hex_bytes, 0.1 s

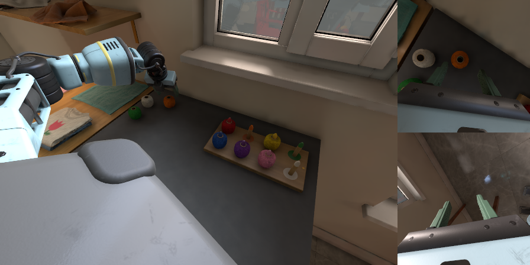R 393 609 -224, 34 87 34, -64 48 -60, 60. L -133 422 651, 10 91 41, 98 -2 -20, 70. Base. Head 46 46. Camera 1264, 0 72 70, 100 0 0

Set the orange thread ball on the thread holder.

8008008008008008007358017D08248008008005C4800800800800800
